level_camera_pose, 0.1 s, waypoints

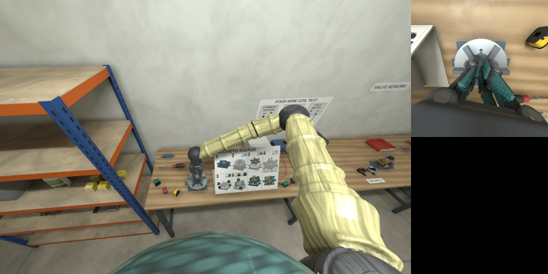R -52 792 494, 0 100 0, -98 0 20, 8. Base. Camera 877, 0 66 75, 100 0 0
R487698374500600500402500520008 B500500500

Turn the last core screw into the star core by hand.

R489698372501600500449500586000
